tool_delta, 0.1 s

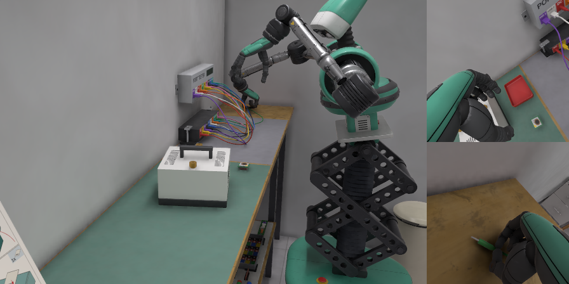R 195 536 2250, -6 99 16, 96 2 27, 0, tips 17 37 106, 19 52 108, 7 44 66, -10 42 59, -22 40 54. L 125 231 1406, 0 100 0, 98 0 -22, 61, tips 15 -9 125, 21 -85 126, 4 -85 125, -12 -86 122, -27 -87 110. Base. Camera 538, 0 30 95, 100 -1 0

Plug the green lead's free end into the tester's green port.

R493502507499499500500t500502499i501498498m500500499r500500500l500501499 L500500500500500500501t500500500i500501500m500500500r500500500l500500500 B500500500
